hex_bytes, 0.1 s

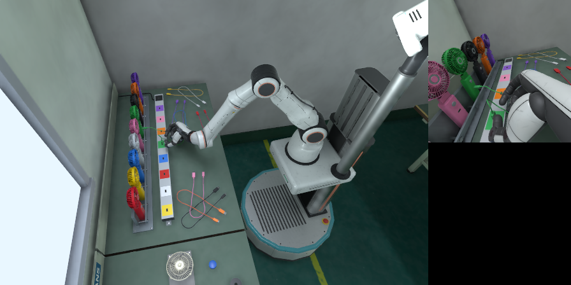R -279 1072 912, -78 62 -5, -7 -1 100, 13, tips 24 42 155, 25 91 157, 9 61 105, -14 57 94, -30 56 85. Base. Camera 1137, -1 77 64, 100 1 0

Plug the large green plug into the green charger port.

815801851800800800E8A800800800800800800800800800800800800800800800800800800
